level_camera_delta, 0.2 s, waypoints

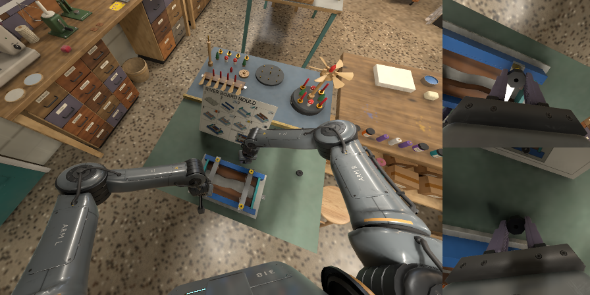R 145 866 280, 0 100 0, 100 0 8, 34. L -86 782 87, 0 100 0, -99 0 13, 34. Base. Head -12 67. Camera 1706, 0 92 39, 100 0 0

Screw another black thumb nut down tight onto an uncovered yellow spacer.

R500497500500500500466 L500500500500512500466 B500500500
